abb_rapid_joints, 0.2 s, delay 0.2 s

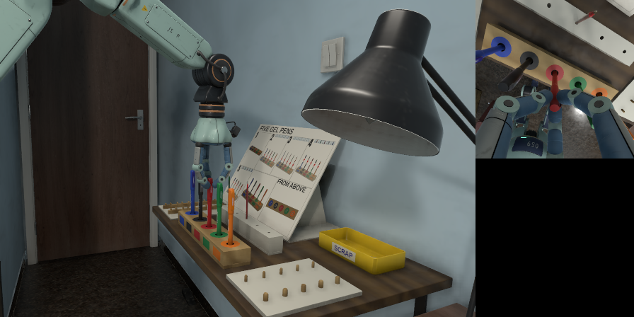R joints 2 16 94 1 60 102, 481 -11 144, -1 1 -100, -25 -97 -1, 7, tips 0 -12 146, 10 6 146, -10 6 146. Torso joints 155. Base. Camera 31 -698 309, 60 79 -13, 79 -61 2
MoveAbsJ [1.6,15.5,93.7,1.1,59.8,102.2], vmax, fine, tool0;
g_MoveTo 7.3;
Set_thumb [0.0,-11.8,146.0];
Set_index [10.0,5.7,145.9];
Set_middle [-9.9,6.3,146.4];
Set_torso [154.9];
Set_base [0.0,0.0,0.0];

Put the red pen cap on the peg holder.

MoveAbsJ [1.7,15.2,93.2,1.1,60.5,113.3], vmax, fine, tool0;
g_MoveTo 0.0;
Set_thumb [0.0,-0.5,140.0];
Set_index [-3.8,-1.7,137.0];
Set_middle [4.6,-3.7,137.1];
